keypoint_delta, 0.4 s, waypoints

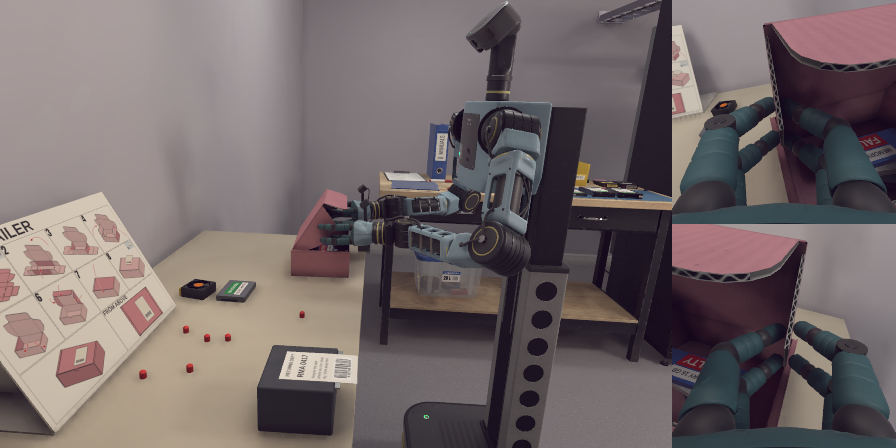R -14 344 1411, -98 9 -18, -20 -17 97, 6, tips 18 -5 128, 19 17 132, -19 12 129, -19 -8 130. L -20 340 1191, -97 9 23, 25 15 96, 0, tips 19 1 128, 19 -14 132, -19 -10 128, -19 4 129. Base. Camera 464, 1 25 97, 100 -3 0

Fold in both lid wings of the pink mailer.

R499502501504504482497497518t500486503i500505499m500507502r500487501 L500506498500500500500500500t500498499i500531483m500507497r500482490
